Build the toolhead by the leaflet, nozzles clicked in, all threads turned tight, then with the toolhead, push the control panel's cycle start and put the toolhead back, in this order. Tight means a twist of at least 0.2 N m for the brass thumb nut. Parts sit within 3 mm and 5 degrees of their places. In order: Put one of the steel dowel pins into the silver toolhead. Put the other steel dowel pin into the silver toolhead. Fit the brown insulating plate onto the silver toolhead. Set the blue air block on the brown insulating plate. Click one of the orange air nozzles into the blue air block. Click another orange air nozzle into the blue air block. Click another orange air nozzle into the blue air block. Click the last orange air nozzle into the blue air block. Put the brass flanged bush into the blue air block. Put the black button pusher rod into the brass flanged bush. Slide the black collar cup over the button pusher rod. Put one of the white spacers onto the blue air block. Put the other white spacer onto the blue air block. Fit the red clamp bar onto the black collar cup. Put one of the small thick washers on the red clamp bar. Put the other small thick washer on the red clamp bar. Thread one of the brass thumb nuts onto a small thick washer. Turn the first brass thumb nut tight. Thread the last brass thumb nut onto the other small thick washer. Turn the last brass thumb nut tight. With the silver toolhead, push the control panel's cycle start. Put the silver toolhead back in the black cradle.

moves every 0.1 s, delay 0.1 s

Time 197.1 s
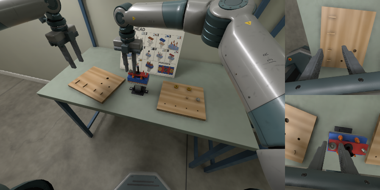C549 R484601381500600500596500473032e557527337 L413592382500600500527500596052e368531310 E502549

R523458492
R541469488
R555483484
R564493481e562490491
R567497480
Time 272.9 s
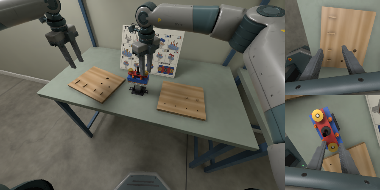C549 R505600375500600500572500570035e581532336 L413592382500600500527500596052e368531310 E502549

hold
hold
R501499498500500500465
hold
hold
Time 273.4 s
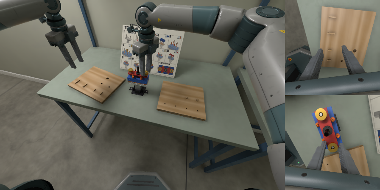C549 R505600375500600500568500574034e581532337 L413592382500600500527500596052e368531310 E502549

hold
R501499498500504500500
R501499499500523500500
R501499499500545500500
R501499499500563500500e496492499
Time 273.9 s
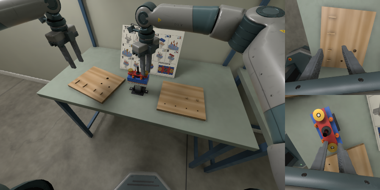C549 R505600375500600500572500570026e581532336 L413592382500600500527500596052e368531310 E502549

R501499498500571500500
R501499498500573500500
R500499498500574500500
R500499498500574500500
R500499499500574500500e494490499
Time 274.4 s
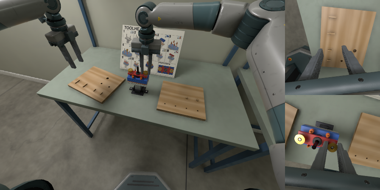C549 R505600375500600500596500474026e581528336 L413592382500600500527500596052e368531310 E502549

R500499499500574500500
R500500499501574500500
R500499499501574500500
R501500499501574500500e496488497
R501500499500574500500
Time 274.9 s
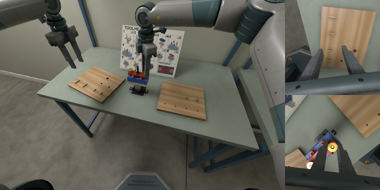C549 R505600375500600500527500404025e579524335 L413592382500600500527500596052e368531310 E502549

R501500499500575500500
R500499499500575500500
R500499499500575500500e492485496
R500499499500574500500
R501500498500574500500
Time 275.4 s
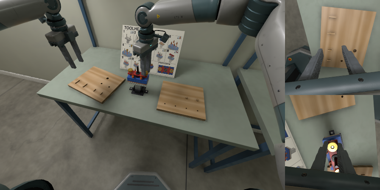C549 R505600375500600500439500421025e578518333 L413592382500600500527500596052e368531310 E502549

R501500498501574500500
R501500499501574500500
R500499499500574500500
R500499499500574500500e486482494
R500499499500574500500
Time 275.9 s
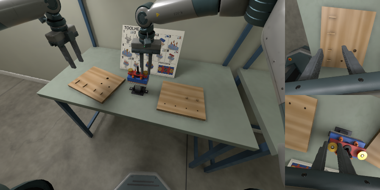C549 R505600375500600500402500522025e575511331 L413592382500600500527500596052e368531310 E502549

R500499499500574500500
R500500499500574500500
R501500499500574500500
R501500499500574500500
R501500499500571500500
